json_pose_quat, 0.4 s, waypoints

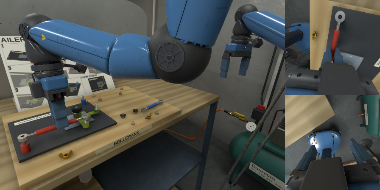R 417 -195 132, 0 0 -100, 0 -100 0, 94. L 329 473 73, -14 -6 -99, 92 36 -15, 11. Camera -108 415 308, 87 -33 -37, -35 -94 2
{"right": {"position": [0.417, -0.195, 0.132], "rotation": [0.000, -1.000, 0.000, 0.000], "gripper": 0.094}, "left": {"position": [0.329, 0.473, 0.073], "rotation": [0.042, -0.563, -0.823, 0.064], "gripper": 0.011}}

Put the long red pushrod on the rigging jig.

{"left": {"position": [0.328, 0.472, 0.061], "gripper": 0.000}}
